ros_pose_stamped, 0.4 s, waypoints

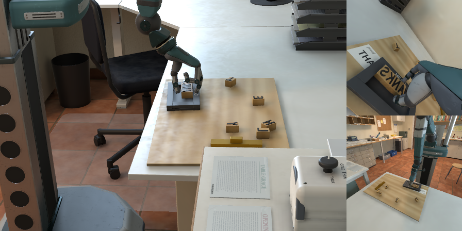R 455 -74 44, -3 -13 -99, 100 -3 -3, 26, tips 15 18 125, 15 75 125, 7 43 71. Base. Camera 452 -1701 732, -2 90 -43, 100 1 -4
pose: {position: {x: 0.4554, y: -0.0740, z: 0.0438}, orientation: {x: 0.715, y: 0.696, z: -0.056, w: 0.035}}
gripper: {position: 0.0264}
thumb: {thumb_x: 0.0145, thumb_y: 0.0178, thumb_z: 0.1247}
index: {index_x: 0.0149, index_y: 0.0751, index_z: 0.1253}
middle: {middle_x: 0.0067, middle_y: 0.0434, middle_z: 0.0709}
base: {forward: 0.0000, left: 0.0000, turn_left: 0.000}

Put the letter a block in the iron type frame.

pose: {position: {x: 0.4554, y: -0.0740, z: 0.0458}, orientation: {x: 0.716, y: 0.695, z: -0.061, w: 0.035}}
gripper: {position: 0.0265}
thumb: {thumb_x: 0.0148, thumb_y: 0.0187, thumb_z: 0.1247}
index: {index_x: 0.0154, index_y: 0.0773, index_z: 0.1253}
middle: {middle_x: 0.0065, middle_y: 0.0435, middle_z: 0.0739}
base: {forward: 0.0002, left: 0.0000, turn_left: -0.001}
